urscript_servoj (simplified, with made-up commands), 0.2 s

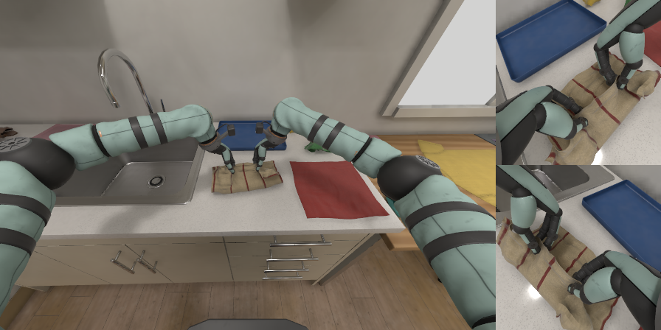R joints 84 35 -58 71 119 -98 69, 553 -35 973, -55 17 -82, 81 34 -48, 0, tips 15 40 102, 19 46 105, 5 42 104. L joints 91 48 -75 86 119 -79 86, 539 52 974, -48 -34 -81, -87 7 48, 0, tips 15 -41 101, 19 -48 105, 4 -32 102. Torso joints 233. Base. Head 0 35. Camera 155 0 1362, 73 0 -68, 0 -100 0
right: servoj([1.4683, 0.6166, -1.0083, 1.2307, 2.0816, -1.7052, 1.1992])
right: rq_move(255)
right: set_thumb([0.015, 0.040, 0.102])
right: set_index([0.019, 0.046, 0.105])
right: set_middle([0.005, 0.042, 0.104])
left: servoj([1.5940, 0.8314, -1.3129, 1.4923, 2.0687, -1.3805, 1.4960])
left: rq_move(255)
left: set_thumb([0.015, -0.041, 0.101])
left: set_index([0.019, -0.048, 0.105])
left: set_middle([0.004, -0.032, 0.102])
set_torso([0.233])
set_base([0.000, 0.000, 0.0000])
set_head([0.0000, 0.6109])

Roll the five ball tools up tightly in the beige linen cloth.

right: servoj([1.4732, 0.5919, -1.0097, 1.1753, 2.0971, -1.7167, 1.1761])
right: set_thumb([0.017, 0.063, 0.089])
right: set_index([0.016, 0.025, 0.094])
right: set_middle([0.004, 0.035, 0.100])
left: servoj([1.5911, 0.8139, -1.3135, 1.4547, 2.0869, -1.3927, 1.4765])
left: set_thumb([0.017, -0.062, 0.089])
left: set_index([0.016, -0.027, 0.095])
left: set_middle([0.005, -0.029, 0.100])
set_base([0.000, 0.000, 0.0002])
